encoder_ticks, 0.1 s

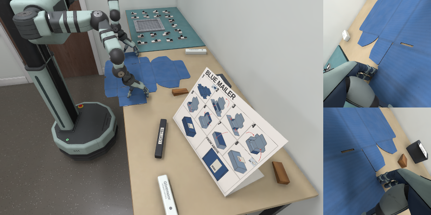R joints 90 -21 -68 90 -67 30 -1, 523 -283 798, -11 -7 -99, 93 35 -12, 81, tips 13 -10 103, 18 89 104, 4 90 106, -11 90 102. L joints 107 28 41 120 43 36 -7, 441 157 798, -11 0 -99, -99 -1 11, 81, tips 13 11 103, 18 -89 104, 4 -91 105, -11 -90 102. Torso joints 721. Base. Camera 639 -1083 1511, 2 70 -71, 100 -1 1
3074,1813,1278,3075,1290,2389,2040,81,13,-10,103,18,89,104,4,90,106,-11,90,102,3260,2364,2517,3408,2542,2454,1964,81,13,11,103,18,-89,104,4,-91,105,-11,-90,102,721,0,0,2048

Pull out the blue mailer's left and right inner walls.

3077,1816,1283,3072,1289,2371,2040,81,13,-10,103,18,89,104,4,83,107,-11,90,102,3260,2364,2518,3404,2544,2435,1962,81,13,10,103,18,-89,104,4,-82,107,-11,-90,102,719,0,0,2048
